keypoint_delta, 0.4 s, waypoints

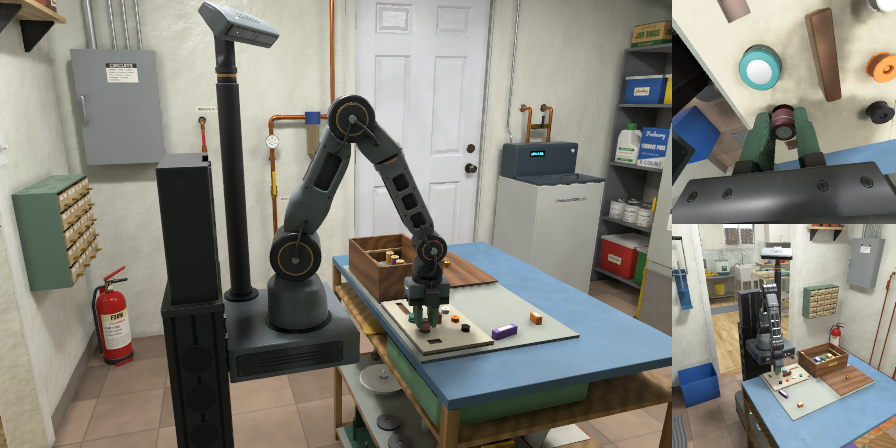R 210 512 995, 0 100 0, 99 0 10, 23. Base. Camera 561, 0 26 96, 100 1 0

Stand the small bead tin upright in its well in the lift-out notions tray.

R500503499524500503478500498 B500500500
